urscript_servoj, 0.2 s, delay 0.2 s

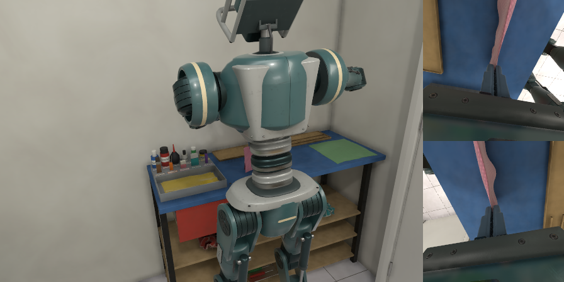R joints 68 63 -93 105 74 -71 -44, 410 -309 129, 0 0 -100, 100 -1 0, 2. L joints 60 -12 -81 63 57 -89 -18, 414 -135 129, 0 0 -100, -100 1 0, 2. Torso joints 505. Base. Camera -746 428 685, 88 -28 -37, -32 -94 -6
servoj([1.1822, 1.0966, -1.6167, 1.8330, 1.2836, -1.2423, -0.7713]) # right
rq_move(250) # right
servoj([1.0462, -0.2059, -1.4220, 1.1030, 0.9986, -1.5524, -0.3105]) # left
rq_move(250) # left
set_torso([0.505])
set_base([0.000, 0.000, 0.0000])

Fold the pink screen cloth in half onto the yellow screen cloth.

servoj([1.1819, 1.0975, -1.6166, 1.8324, 1.2844, -1.2417, -0.7729]) # right
rq_move(255) # right
servoj([1.0466, -0.2073, -1.4224, 1.1011, 0.9984, -1.5529, -0.3109]) # left
rq_move(255) # left
set_base([0.000, 0.012, -0.0001])
